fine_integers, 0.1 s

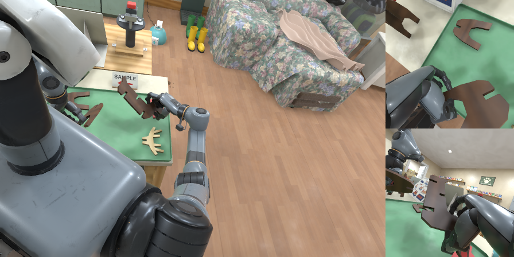R 569 128 105, -18 64 -75, 27 76 59, 20, tips 16 20 108, 26 73 108, 6 40 68, -13 38 63. L 327 271 109, 19 -68 -71, 24 -66 71, 7, tips 16 -26 108, 25 -61 110, 6 -40 68, -13 -38 63. Base. Camera -33 -210 872, 63 14 -77, 48 -84 24
56851,12785,10458,-2851,-26955,-9619,2031,1566,1960,10776,2640,7317,10824,560,3965,6843,-1294,3758,6286,32726,27062,10862,23253,3836,1063,731,1643,-2637,10843,2516,-6074,11039,560,-3963,6833,-1295,-3762,6275,0,0,0

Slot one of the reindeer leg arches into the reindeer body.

56823,12771,10503,-2851,-26947,-9625,562,1897,3590,10314,2541,5732,10211,560,3963,6851,-1316,3755,6296,33514,25619,10747,23252,3834,1075,0,1876,-3902,10220,2411,-4260,9836,560,-3961,6840,-1317,-3757,6283,-1,1,1
